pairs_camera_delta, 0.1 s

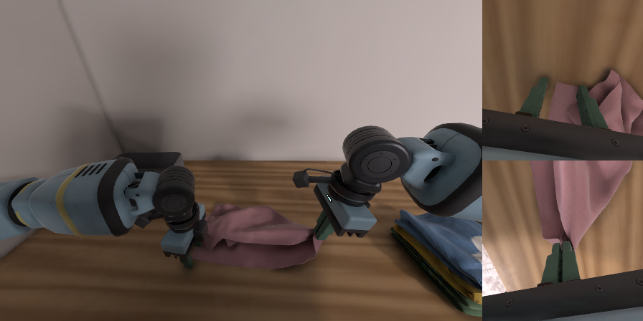R 179 162 361, -11 83 54, 0 -55 84, 3. L -122 234 409, 0 86 51, 18 -50 85, 44. Base. Head 0 30. Camera 1181, 0 -87 -50

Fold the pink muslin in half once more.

R: position x=+0 y=+0 z=+0 rotation rx=+0.0 ry=+0.0 rz=+0.0 grip=-1 | L: position x=+1 y=+1 z=+5 rotation rx=-0.5 ry=-0.1 rz=+0.1 grip=-10 | base forward=+0 left=+0 turn_left=+0.0
